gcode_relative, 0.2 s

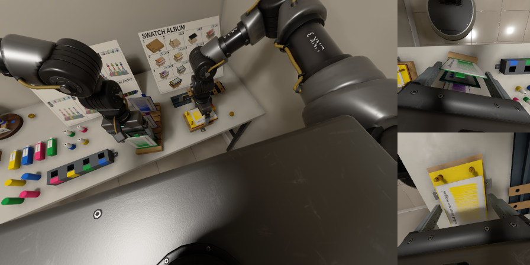R 467 -148 848, 0 0 -100, 99 11 0, 109. L 373 147 960, -12 2 -99, 15 99 0, 99. Base. Head -18 65. Camera 109 -18 1427, 41 -13 -90, -30 -95 0

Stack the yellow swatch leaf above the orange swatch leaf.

T1 G91 G1 X-0.2 Y0.5 Z1.4 A0.0 B0.0 C0.0 S110.0
T2 G91 G1 X-0.1 Y-0.6 Z32.0 A0.0 B0.0 C0.0 S93.6
